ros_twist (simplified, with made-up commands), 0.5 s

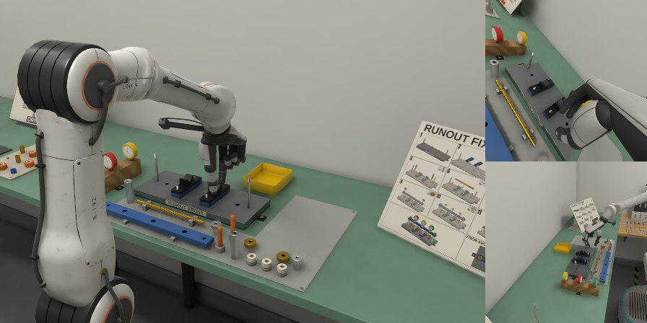R 599 107 91, 0 0 -100, 92 39 0, 32, tips 21 40 177, 34 93 178, 8 93 178, -14 57 93, -30 55 84. Base. Camera -307 -487 651, 79 45 -42, 49 -87 0

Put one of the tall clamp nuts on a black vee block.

twist: {linear: {x: -0.104, y: -0.069, z: -0.027}, angular: {x: 0.00, y: -0.02, z: 0.69}}
gripper: {position: 0.032}
thumb: {thumb_x: 0.000, thumb_y: 0.000, thumb_z: 0.000}
index: {index_x: 0.000, index_y: 0.000, index_z: 0.000}
middle: {middle_x: 0.000, middle_y: 0.000, middle_z: 0.000}
ring: {ring_x: 0.000, ring_y: 0.000, ring_z: 0.000}
little: {little_x: 0.000, little_y: 0.000, little_z: 0.000}
cmd_vel: {linear: {x: 0.000, y: 0.000}, angular: {z: 0.000}}
